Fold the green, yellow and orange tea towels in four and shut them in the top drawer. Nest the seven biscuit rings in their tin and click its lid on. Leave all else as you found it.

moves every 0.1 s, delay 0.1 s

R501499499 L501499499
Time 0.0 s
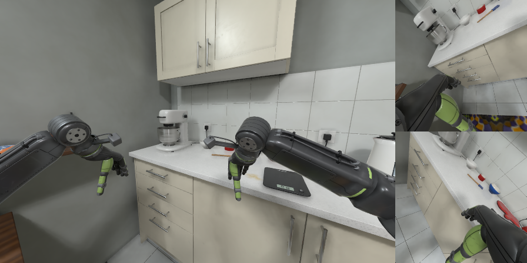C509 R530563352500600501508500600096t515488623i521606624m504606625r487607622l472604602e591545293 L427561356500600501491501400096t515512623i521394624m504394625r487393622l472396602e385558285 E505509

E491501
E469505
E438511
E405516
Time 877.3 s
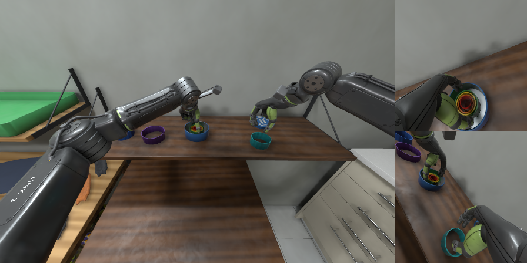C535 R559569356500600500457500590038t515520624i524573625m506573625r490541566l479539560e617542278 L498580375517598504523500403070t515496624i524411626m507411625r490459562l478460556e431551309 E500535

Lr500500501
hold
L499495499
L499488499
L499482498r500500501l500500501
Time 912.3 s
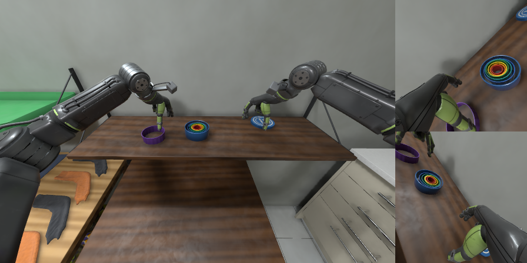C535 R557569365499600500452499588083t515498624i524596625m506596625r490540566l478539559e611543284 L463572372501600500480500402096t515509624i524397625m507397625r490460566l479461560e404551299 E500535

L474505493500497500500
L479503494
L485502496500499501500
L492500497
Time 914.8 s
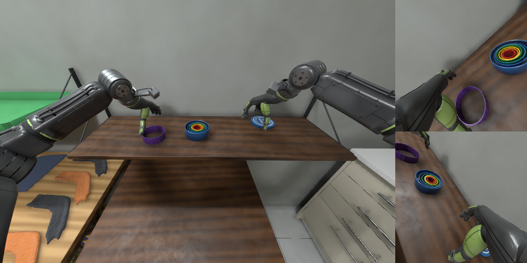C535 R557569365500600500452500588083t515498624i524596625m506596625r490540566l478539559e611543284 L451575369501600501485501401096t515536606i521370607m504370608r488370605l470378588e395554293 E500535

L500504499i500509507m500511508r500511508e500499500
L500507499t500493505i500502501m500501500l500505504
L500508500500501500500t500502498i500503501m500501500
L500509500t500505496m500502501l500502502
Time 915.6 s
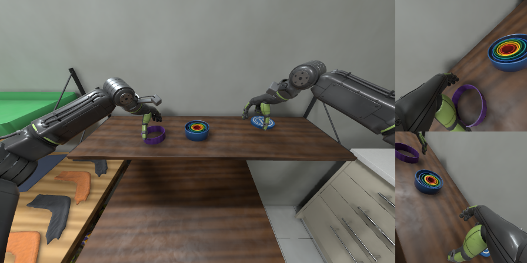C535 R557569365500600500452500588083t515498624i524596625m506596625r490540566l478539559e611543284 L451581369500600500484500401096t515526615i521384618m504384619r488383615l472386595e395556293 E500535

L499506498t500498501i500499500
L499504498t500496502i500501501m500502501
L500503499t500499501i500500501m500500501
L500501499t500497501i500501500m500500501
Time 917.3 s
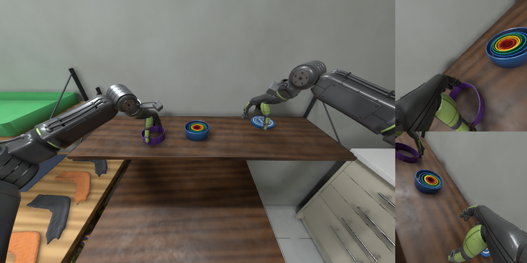C535 R557569365500600500452500588083t515498624i524596625m506596625r490540566l478539559e611543284 L451585369500600500484500401096t515514622i521397625m504397625r488395622l472399604e394558292 E500535

Lt500501500i500501500m500506500r499505500l500497498
Lt500497501i500501500m500501500r500506500l500501501
Lt500491503i500502501
L500495499t500488503i500504501
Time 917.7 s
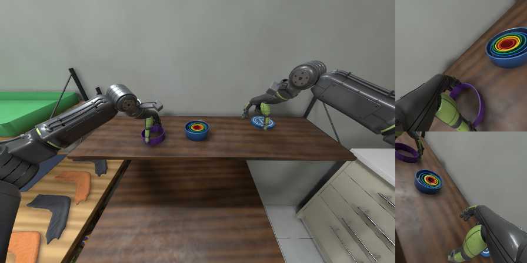C535 R557569365500600500452500588083t515498624i524596625m506596625r490540566l478539559e611543284 L451585369499600500484500401096t515515622i521400625m504402625r487402622l472400604e394558292 E500535

L500489499i500505501m500502500r500502500l501503501
L501484499t500492502i500506501m500504500
L502480499
L505477500
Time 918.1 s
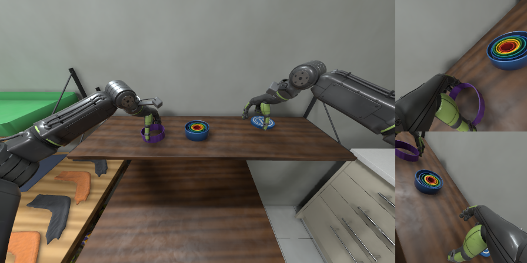C535 R557569365500600500452500588083t515498624i524596625m506596625r490540566l478539559e611543284 L451582369500600500484500401096t515511623i521400625m504400625r488405621l473405607e395557293 E500535

L508477500
L513481501500501500500
L517486502500502500500
L521491502500503500500
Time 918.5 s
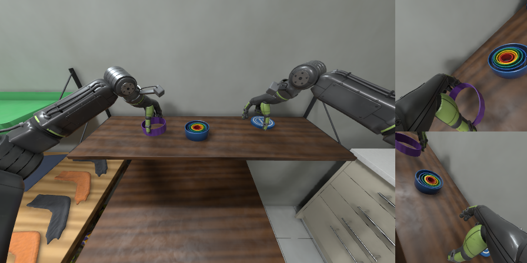C535 R557569365500600500452500588083t515498624i524596625m506596625r490540566l478539559e611543284 L455573370500600500484500401096t515512623i521400626m504401625r488405621l473405607e399552296 E500535

L523495502500503499500e515495509
L523497502500502499500e516495509
L523497502501502500500e518496510
L523498502501503500500e517498509
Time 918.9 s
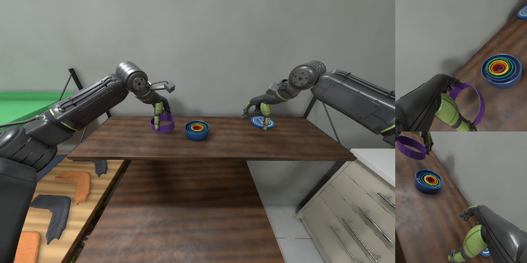C535 R557569365500600500452499588083t515498624i524596625m506596625r490540566l478539559e611543284 L464571371500600500480500402096t515512623i521400626m504401625r488405621l473405607e405550299 E500535

L523497502500503500500
L523498502500503500500
L523498502500503500500
L522498503500503499500
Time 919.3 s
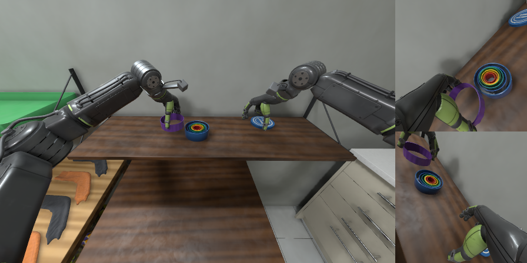C535 R557569365499600500452499588083t515498624i524596625m506596625r490540566l478539559e611543284 L474570373500600500476500403096t515512623i521400626m504401625r488405621l473405607e413549303 E500535

L522499502501502499500
L523501502501502500500
L523502502500502500500
L522503502500502500500
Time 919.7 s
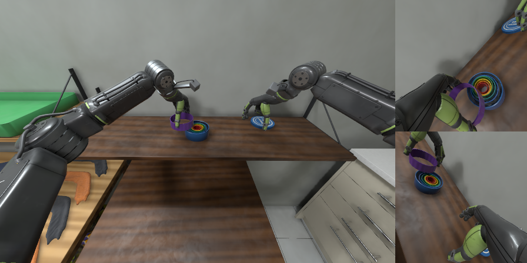C535 R557569365499600500452500588083t515498624i524596625m506596625r490540566l478539559e611543284 L485570374500600500472500404096t515512623i521400626m504401625r488405621l473405607e420549306 E500535

L522503502500502500500
L520503502501502500500
L518503502501502500500
L513502501
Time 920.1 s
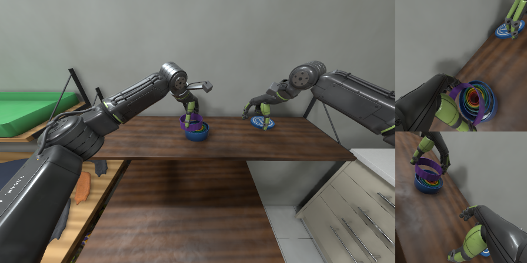C535 R557569365499600500452500588083t515498624i524596625m506596625r490540566l478539559e611543284 L495572376500600500469500405096t515512623i521400626m504401625r488405621l473405607e429549308 E500535

L510501500
L505500499
hold
hold
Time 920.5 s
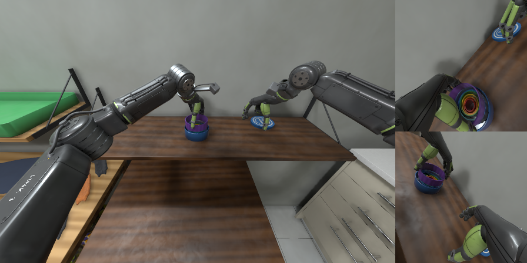C535 R557569365499600500452499588083t515498624i524596625m506596625r490540566l478539559e611543284 L500573377500600500468500405096t515512623i521400626m504401625r488405621l473405607e433549309 E500535

hold
hold
L498498499
Le500496499
hold
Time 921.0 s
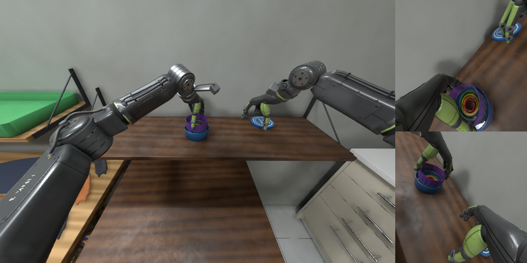C535 R557569365499600500452499588083t515498624i524596625m506596625r490540566l478539559e611543284 L500573377500600500468500405096t515512623i521400626m504401625r488405621l473405607e433549309 E500535

L498499498t499492502i498505501
hold
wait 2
L499501498
L500503498
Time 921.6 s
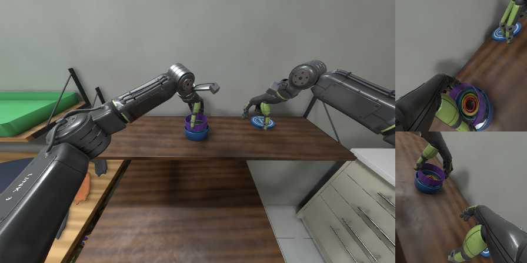C535 R557569365499600500452499588083t515498624i524596625m506596625r490540566l478539559e611543284 L499573377500600500468500405096t514512623i520400625m504401625r487405621l473405607e432548309 E500535

L500503498
L499503498
L499503498
L499503498
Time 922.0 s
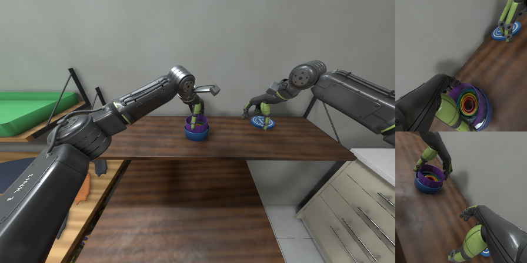C535 R557569365499600500452499588083t515498624i524596625m506596625r490540566l478539559e611543284 L500574376500600500468500405096t514512623i520400625m504401625r487405621l473405607e432549309 E500535

L499503499
L498503499
L498503499
L499503498
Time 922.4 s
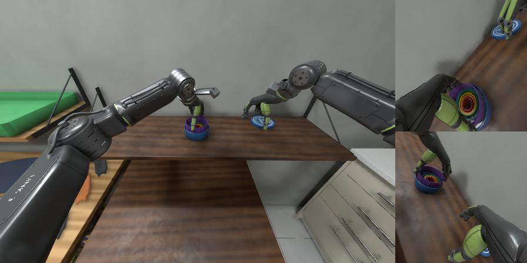C535 R557569365499600500452499588083t515498624i524596625m506596625r490540566l478539559e611543284 L500576377500600500468500405096t514512623i520400625m504401625r487405621l473405607e432550309 E500535

L499503498
hold
hold
hold
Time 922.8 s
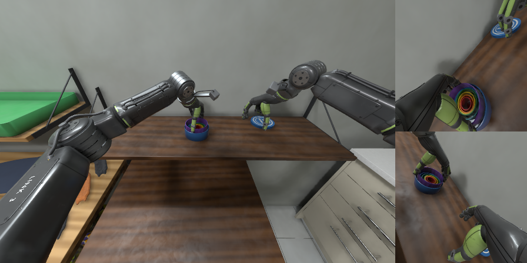C535 R557569365499600500452499588083t515498624i524596625m506596625r490540566l478539559e611543284 L500578376500600500468500405096t514512623i520400625m504401625r487405621l473405607e431551309 E500535

L499499498t500496501i500502500m500502500
Lt499500500i500501500m500501500r500500501
Lt500502499i500499500m500498500r500498500l500498499
Lt500503499m500495500r500495500l500496499
Lt501506497i500490496m500488497r500484497l500489495
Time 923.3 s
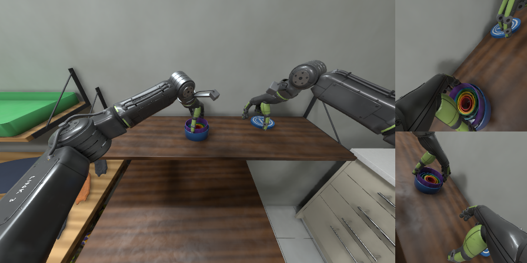C535 R557569365499600500452499588083t515498624i524596625m506596625r490540566l478539559e611543284 L500578376500600500468500405096t514514622i520399625m504399625r487404622l473404606e431551309 E500535

L499499499i500490496l500486492
Lt500502499m500494498
Lr500497499l499496497
Lt500499500i501499500
